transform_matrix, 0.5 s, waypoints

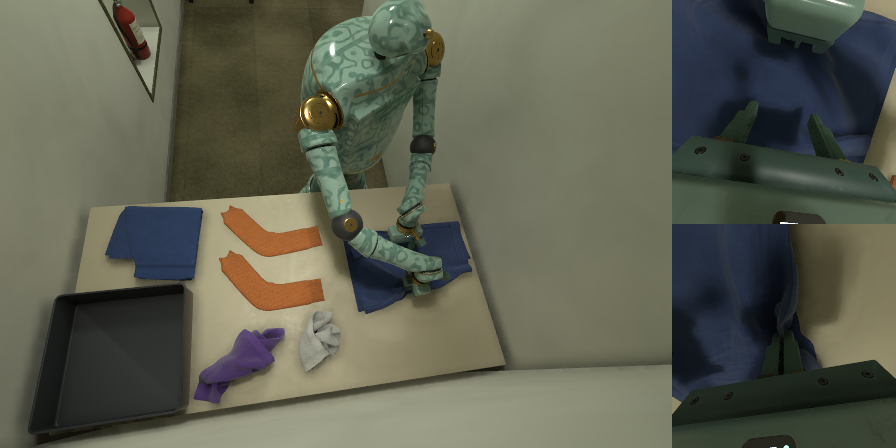R 570 -209 26, 0 -1 -100, 88 -48 1, 3. L 459 -154 61, 28 -19 -94, -51 -86 2, 69. Base. Camera 544 -691 1186, -25 35 -90, 66 74 10
right matrix: 0.477 0.879 0.000 0.570 0.879 -0.477 -0.013 -0.209 -0.011 0.006 -1.000 0.026; gripper: 0.003
left matrix: 0.810 -0.513 0.285 0.459 -0.476 -0.858 -0.192 -0.154 0.343 0.020 -0.939 0.061; gripper: 0.069
base: 0.000 0.000 0.000

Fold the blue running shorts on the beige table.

right matrix: 0.477 0.879 -0.011 0.568 0.879 -0.477 -0.005 -0.208 -0.010 -0.007 -1.000 0.020; gripper: 0.000
left matrix: 0.809 -0.513 0.286 0.467 -0.475 -0.858 -0.196 -0.163 0.346 0.023 -0.938 0.036
